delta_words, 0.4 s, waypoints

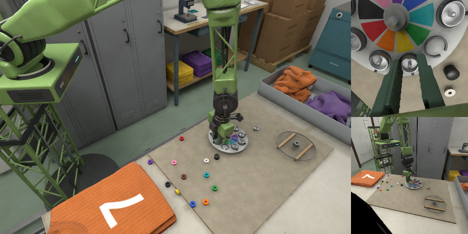R 178 711 601, 0 100 0, 46 0 -89, 24. Base. Camera 741, 0 68 73, 100 1 0

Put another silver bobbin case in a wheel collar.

R up 1 open 15 B500500500
